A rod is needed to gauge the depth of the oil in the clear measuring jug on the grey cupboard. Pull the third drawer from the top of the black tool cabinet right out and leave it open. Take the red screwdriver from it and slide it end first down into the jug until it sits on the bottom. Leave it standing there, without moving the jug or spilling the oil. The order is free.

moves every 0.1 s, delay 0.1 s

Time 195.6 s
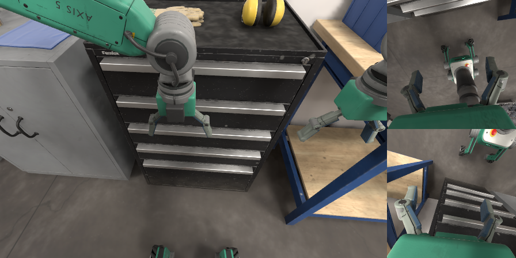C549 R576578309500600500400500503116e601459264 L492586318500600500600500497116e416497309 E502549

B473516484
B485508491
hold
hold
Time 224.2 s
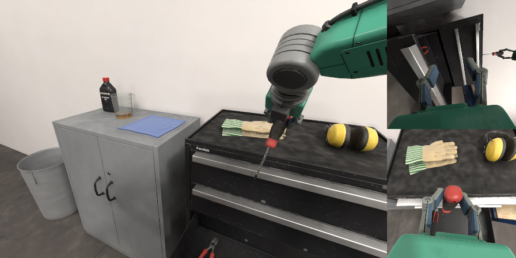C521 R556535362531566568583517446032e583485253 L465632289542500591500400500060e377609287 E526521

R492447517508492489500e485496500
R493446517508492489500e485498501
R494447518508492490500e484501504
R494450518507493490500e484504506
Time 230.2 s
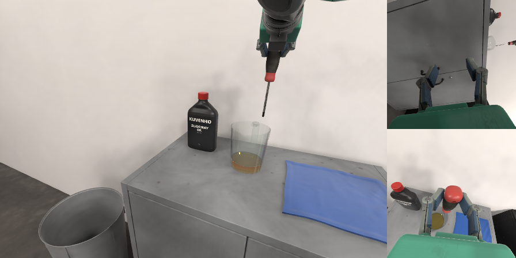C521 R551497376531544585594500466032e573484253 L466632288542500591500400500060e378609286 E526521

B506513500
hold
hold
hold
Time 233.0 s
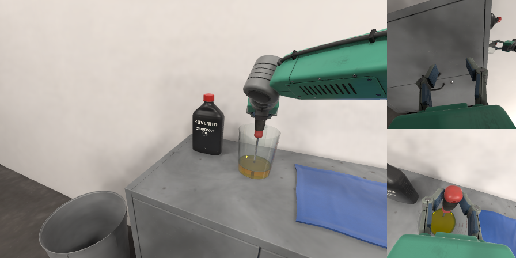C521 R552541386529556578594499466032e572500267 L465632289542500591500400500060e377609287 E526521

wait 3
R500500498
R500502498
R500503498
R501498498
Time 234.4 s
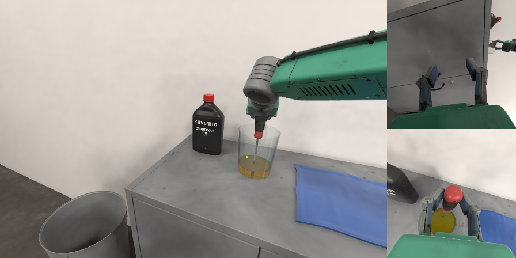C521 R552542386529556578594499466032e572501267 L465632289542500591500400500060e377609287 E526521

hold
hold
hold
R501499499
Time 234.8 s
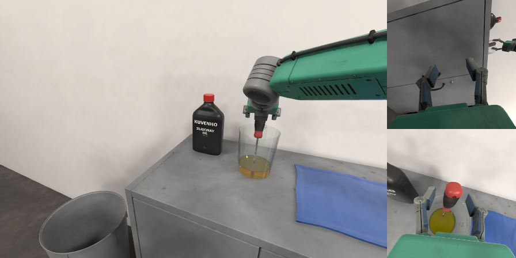C521 R552542386529556578594499466064e572500267 L465632289542500591500400500060e377609287 E526521

R501498498
R498494491
R494487482
R490479472
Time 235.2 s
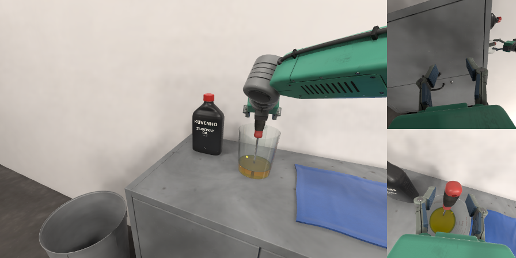C521 R551541384529556578594499466065e572499266 L465632289542500591500400500060e377609287 E526521

R488474465
R487470460e504471476
R485469458e504473475
R487472462
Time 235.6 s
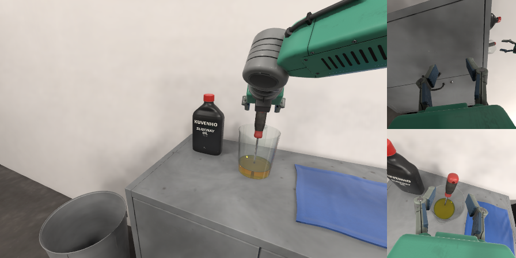C521 R546530369529556578594499466064e574487257 L465632289542500591500400500060e377609287 E526521

R489477468
R493485480
hold
hold
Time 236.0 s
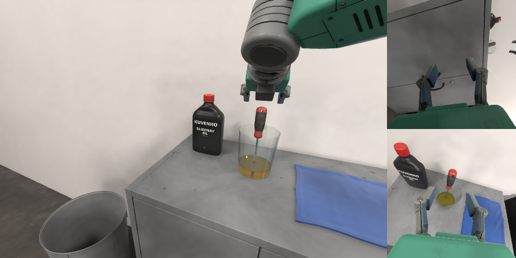C521 R542522359529556578594499466064e574478248 L465632289542500591500400500060e377609288 E526521

hold
R500498498
hold
hold
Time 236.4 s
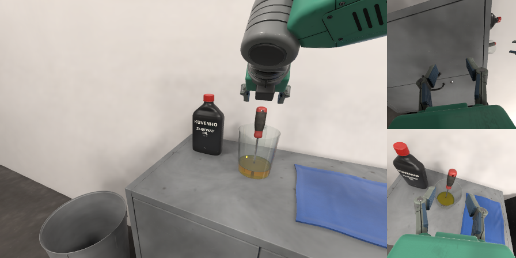C521 R542522359529556578594499466065e574478248 L465632289542500591500400500060e377609288 E526521

hold
hold
hold
hold
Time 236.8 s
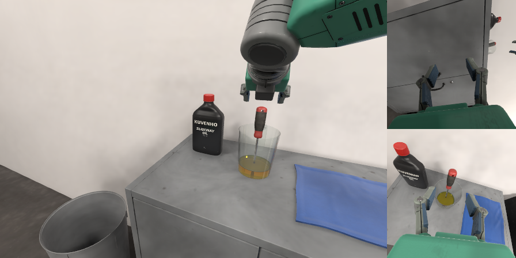C521 R542522359529556578594499466064e574478247 L465632289542500591500400500060e377609288 E526521

hold
hold
hold
hold
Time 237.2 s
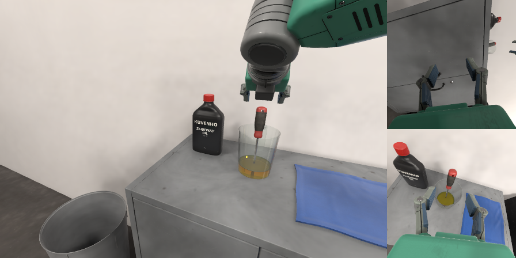C521 R542522359529556578594499466064e574478247 L465632289542500591500400500060e377609288 E526521

done
